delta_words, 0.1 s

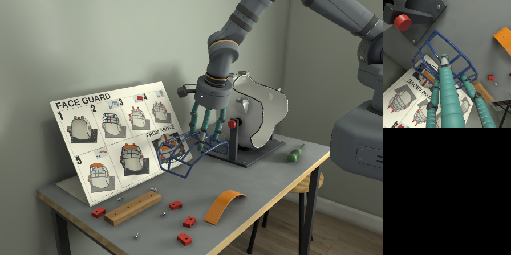R 34 346 938, -16 95 28, 74 30 -60, 69. Camera 472, 0 31 95, 100 0 0

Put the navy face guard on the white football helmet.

R up 4 tipaway 0 close 6
